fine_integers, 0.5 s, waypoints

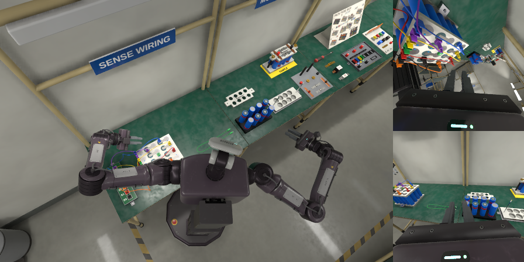R 347 -467 375, 66 67 -34, 71 -70 0, 18. L 309 385 292, 18 -81 -56, 87 -13 47, 14. Base. Camera -211 143 1560, 42 -6 -91, 0 -100 7
34685,-46716,37465,-20912,-8739,-14679,1793,30852,38523,29206,18218,12267,-4196,1443,0,0,0

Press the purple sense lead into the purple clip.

34611,-46437,37592,-20929,-8764,-14680,1793,30820,38757,29127,18213,12261,-4193,1443,-5707,11334,-1255
